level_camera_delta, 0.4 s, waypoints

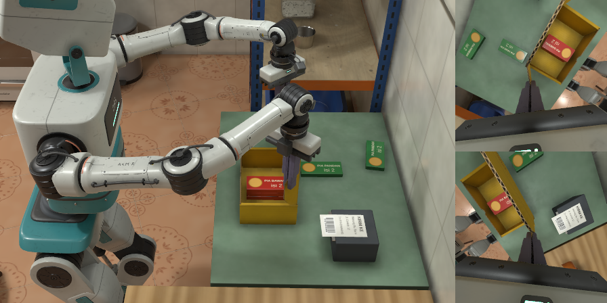R 143 1058 1098, 0 100 -1, 77 0 -64, 2. L 144 1058 1389, 3 100 -4, -80 0 -60, 2. Base. Camera 2083, -1 66 76, 100 1 0

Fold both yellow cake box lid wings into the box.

R490499511500536500498 L487500487500464500498 B500500500
